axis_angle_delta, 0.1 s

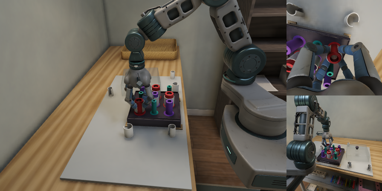R 488 -130 106, 0 -1 -100, 84 -54 1, 38, tips 0 -29 157, 29 0 157, 0 28 157, -28 0 157. Base. Camera 370 536 552, 12 -84 -52, -99 -12 -4

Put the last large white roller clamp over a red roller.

position: 0.0 0.0 -0.9; rotation: 0.38 -0.92 0.05 0.2; gripper: 2.3; thumb: 0.0 0.8 -0.3; index: -1.2 -0.2 -0.5; middle: 0.0 -1.0 -0.4; ring: 1.2 -0.2 -0.5
base: 0.0 0.0 0.0
